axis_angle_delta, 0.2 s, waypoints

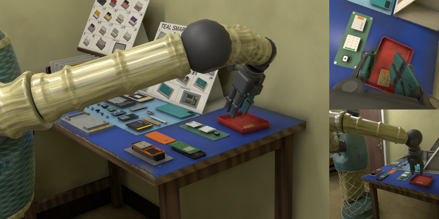R 854 54 70, -12 47 -87, 97 26 0, 38. Base. Camera 60 -1441 645, 32 89 -32, 93 -36 -6

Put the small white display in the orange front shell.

position: -8.3 6.0 0.1; rotation: 0.67 0.38 -0.64 1.1
base: 0.1 0.0 0.0
